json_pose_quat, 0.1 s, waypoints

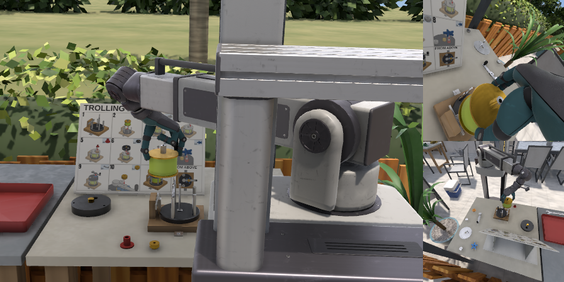R 491 362 209, 2 0 -100, 52 -85 1, 77, tips 14 2 122, 24 95 122, 7 94 123, -8 29 64, -17 31 56. Base. Camera -747 208 621, 96 2 -29, 3 -100 3
{"arm": {"position": [0.491, 0.362, 0.209], "rotation": [0.003, 0.962, 0.272, 0.011], "gripper": 0.077, "thumb": [0.014, 0.002, 0.122], "index": [0.024, 0.095, 0.122], "middle": [0.007, 0.094, 0.123], "ring": [-0.008, 0.029, 0.064], "little": [-0.017, 0.031, 0.056]}, "base": [0.000, 0.000, 0.000]}

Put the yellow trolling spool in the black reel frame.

{"arm": {"position": [0.492, 0.348, 0.210], "rotation": [0.007, 0.982, 0.191, 0.007], "gripper": 0.063, "thumb": [0.015, 0.017, 0.122], "index": [0.024, 0.090, 0.123], "middle": [0.006, 0.084, 0.123], "ring": [-0.008, 0.028, 0.063], "little": [-0.017, 0.031, 0.057]}}
